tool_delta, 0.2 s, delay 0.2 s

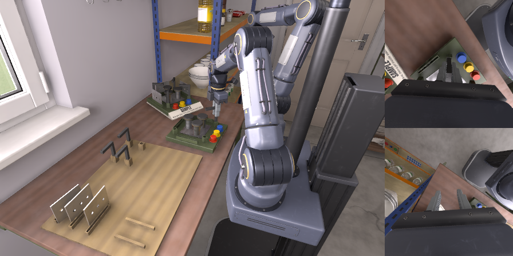R 302 368 1161, 0 100 0, 29 0 -96, 40. L 121 523 947, 1 100 1, 36 0 -93, 11. Base. Camera 1482, 1 54 84, 100 -2 0

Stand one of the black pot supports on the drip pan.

R500500500 L500500510500500500489 B500500500
